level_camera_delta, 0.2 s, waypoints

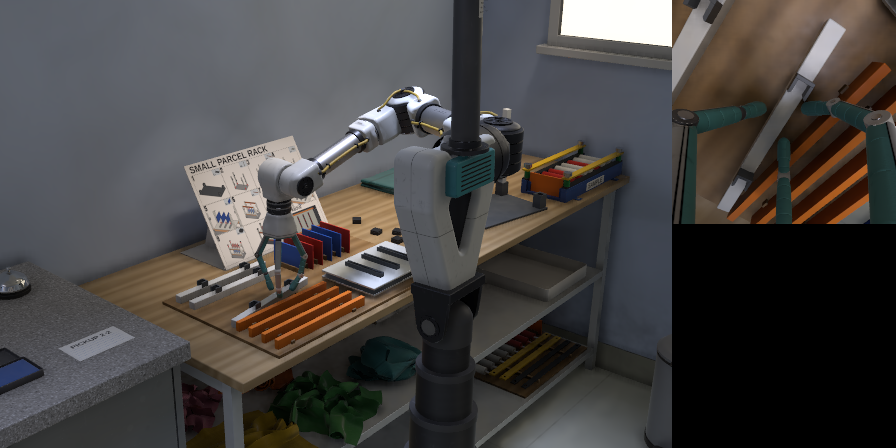R -138 906 1931, 0 100 0, 85 0 -53, 45, tips 0 -29 200, 25 14 199, -25 14 199. Base. Camera 945, 0 36 93, 100 0 0

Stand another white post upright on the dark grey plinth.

R500506500500500500501t500500500i499500500m500500500
